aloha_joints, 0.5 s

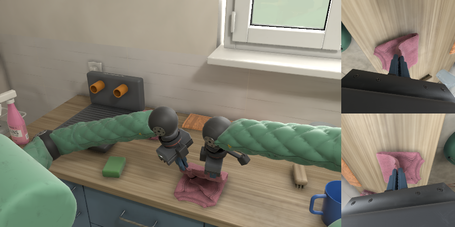R joints 131 47 -124 126 -85 61 155, 668 -156 97, 31 12 -94, -93 -14 -33, 4. L joints 80 26 -65 119 -107 101 150, 667 -52 97, 31 -18 -94, 85 -40 35, 4. Torso joints 512. Camera -114 -372 744, 80 37 -47, 41 -91 -2
[1.393, 0.454, -1.138, 2.077, -1.871, 1.767, 2.623, 0.03, 2.293, 0.814, -2.160, 2.201, -1.484, 1.060, 2.713, 0.03, 0.512]

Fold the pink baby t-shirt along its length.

[1.398, 0.455, -1.141, 2.079, -1.867, 1.765, 2.627, 0.00, 2.296, 0.815, -2.158, 2.203, -1.481, 1.063, 2.711, 0.00, 0.511]
